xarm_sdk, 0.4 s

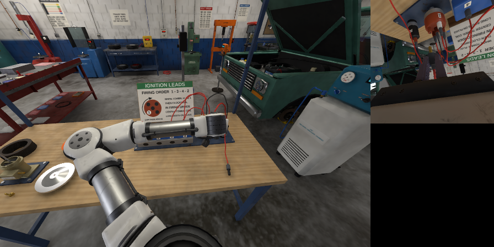R 730 -153 287, 80 -20 -57, 25 97 2, 14. Base. Camera 256 -3 653, 79 -3 -62, -4 -100 0
arm.set_servo_cartesian([730.5, -152.5, 286.8, 178.3, 55.3, 163.8])
arm.set_gripper_position(110)
base.move(0.0, 0.0, 0.0)

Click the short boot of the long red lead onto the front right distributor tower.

arm.set_servo_cartesian([830.1, -180.1, 223.3, 179.7, 56.6, 165.9])
arm.set_gripper_position(0)
